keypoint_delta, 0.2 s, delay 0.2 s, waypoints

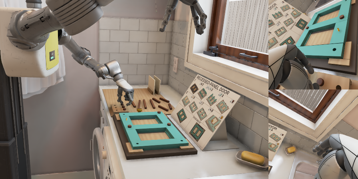R 155 31 841, 0 100 0, 100 0 -5, 104, tips 9 -10 133, 25 112 135, 7 113 135, -11 113 131. L -33 496 1368, 0 100 0, -83 0 56, 13, tips 16 -30 123, 18 -71 124, 7 -47 81, -11 -44 71. Base. Camera 560, 1 28 96, 100 -5 0

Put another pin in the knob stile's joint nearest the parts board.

R501500500 L502503499495500503502501498t501501499i500500500m500500500r500500499 B500500500
